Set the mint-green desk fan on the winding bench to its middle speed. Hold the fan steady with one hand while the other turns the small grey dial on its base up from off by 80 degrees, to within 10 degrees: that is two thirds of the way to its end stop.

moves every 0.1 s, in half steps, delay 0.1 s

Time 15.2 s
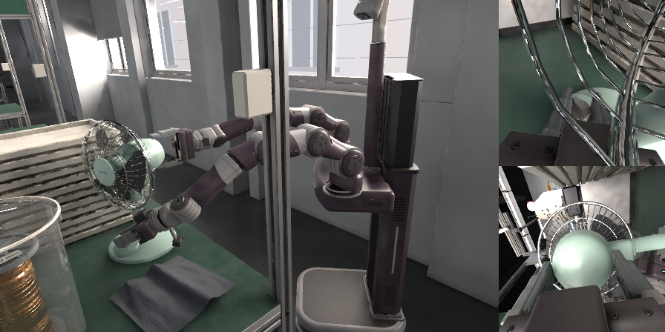C521 R421577490424500435500600500086e525570563 L398630455411544510511500599030e506573476

R505500498 L501496503499532502500
L501496504499534502500
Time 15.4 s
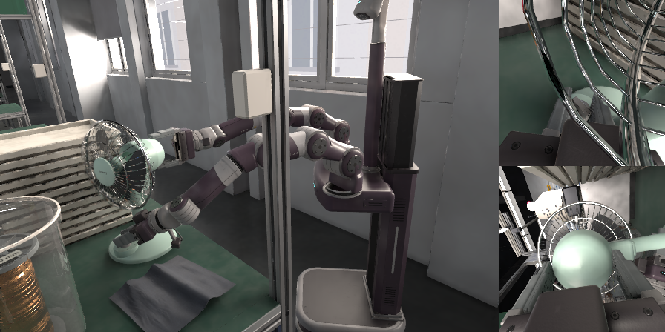C521 R421577490424500435501600500086e525569563 L398630456412545518520500598030e505575474

L501496503501534503500
L503496503501530503512
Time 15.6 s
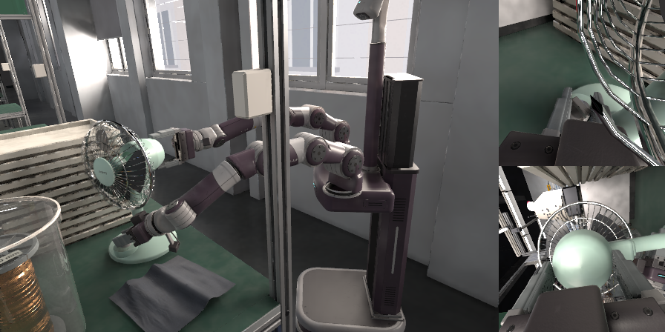C521 R421577490424500435501600500085e525569563 L398630456416545529532500595030e505580471

L504496501501516503500
hold
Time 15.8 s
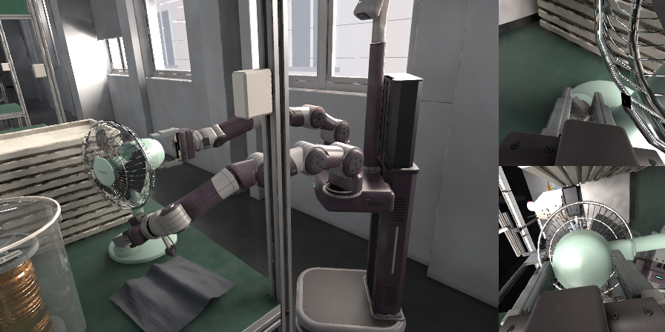C521 R421577490424500435501600500085e525569563 L398630456419545539543500590042e504589468

hold
L502498501499498502500
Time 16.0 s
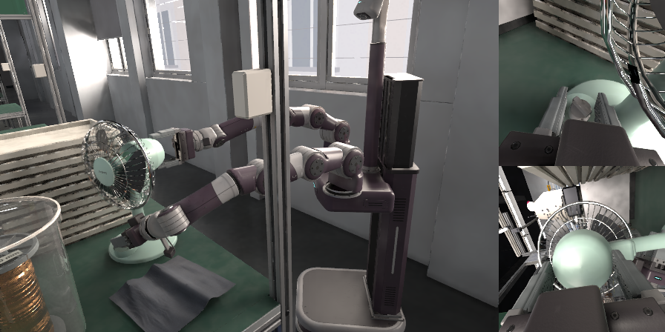C521 R421577490424500435501600500085e525569563 L399630456420544541545499589042e504591467

L500496500499488502500
L499496497500476500500
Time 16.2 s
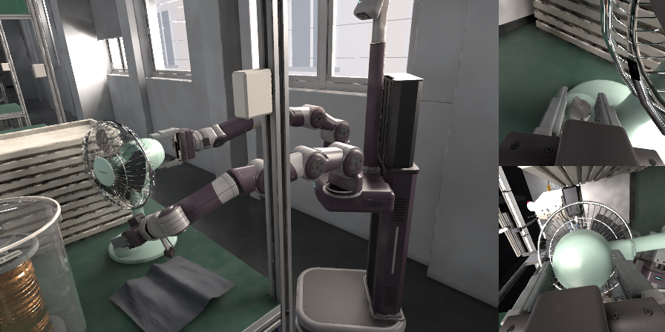C521 R421577490424500435501600500085e525569563 L399630456420544540545500589042e504591467

L501496496500468500500
L501500496500464500500
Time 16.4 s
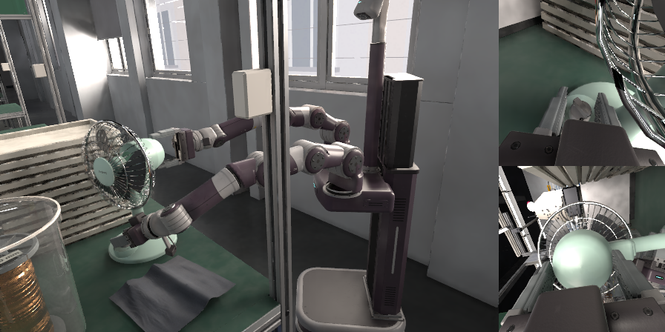C521 R421577490424500435500600500085e525569563 L398630456416544533537500593042e504584469

Re499506497 L501500496500466500500e504450529
L503500497501470498500
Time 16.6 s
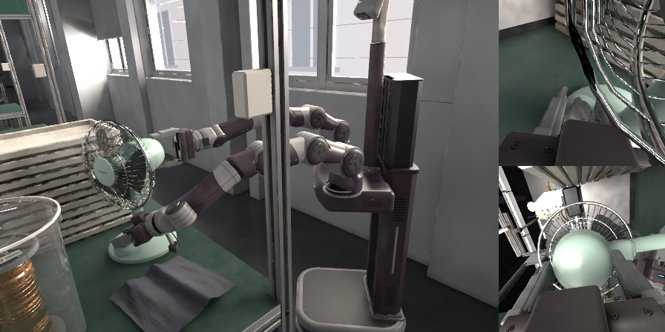C521 R421577490424500435500600500085e525570563 L398630456413543522525500597042e505577472

L503498497501482498500
hold
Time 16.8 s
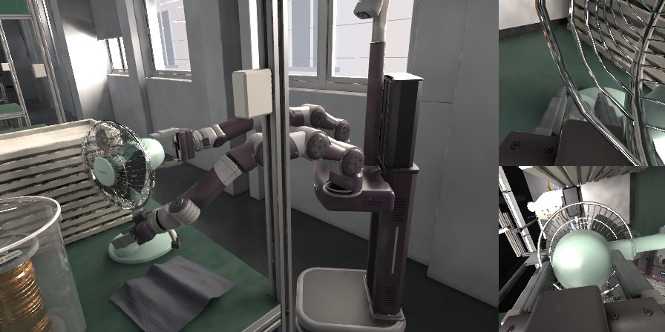C521 R421577490424500435500600500085e525570563 L398630455411544512513499599042e505573475

L502496501498498499500
L502496501498500499477
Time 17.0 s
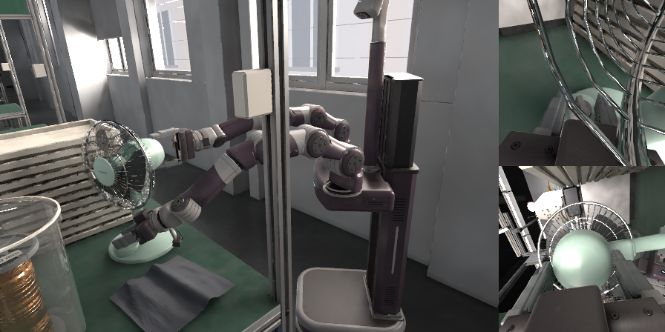C521 R421577490424500435500600500085e525570563 L398630455411544510511499599042e505572476

L502496501500500500500
hold
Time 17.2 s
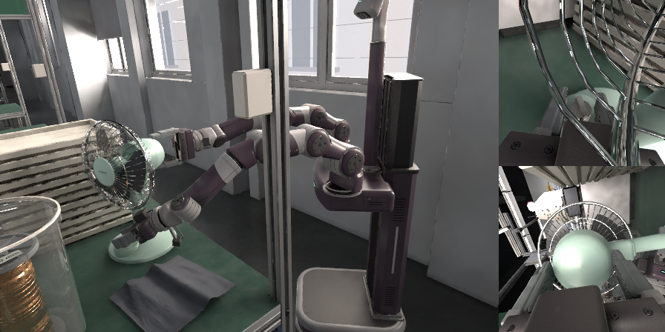C521 R421577490424500435500600500085e525570563 L398630455411544509510500599042e505572476

hold
L503498499500502500500
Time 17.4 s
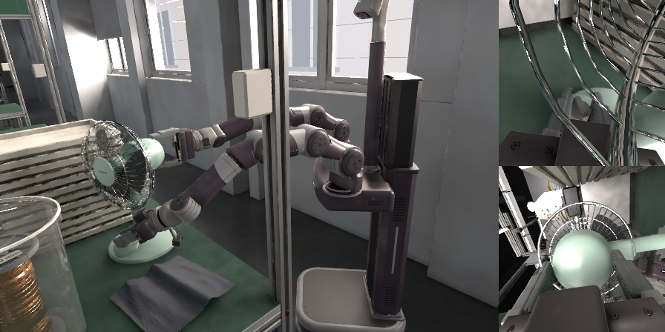C521 R421577490424500435500600500085e525570563 L398630455411544509510500599029e505572476

L503498499500512500500
L502498501499524502500
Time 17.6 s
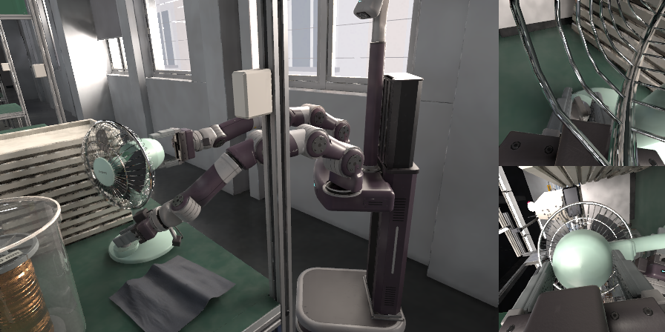C521 R421577490424500435500600500085e525570563 L398630455411544510511500599029e505572476

L503496503499532502500
L503496503499536502500
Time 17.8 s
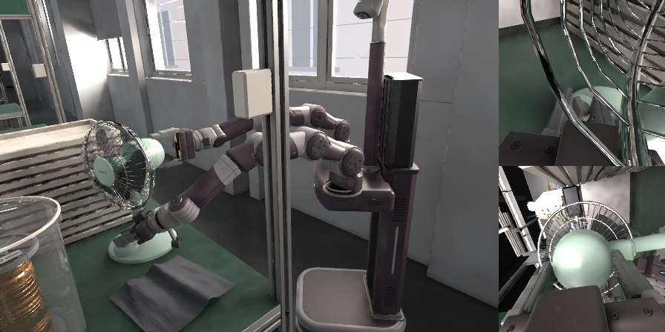C521 R421577490424500435500600500085e525570563 L398630456412545518520500598029e505574474

L503496503501534503500
L504496501501528503513
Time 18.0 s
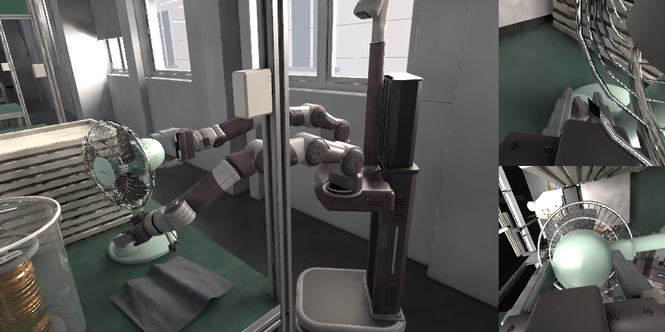C521 R421577490424500435500600500085e525569563 L398630456416545529533500595029e504579470

L504496499501516504500
L504500501501506503500
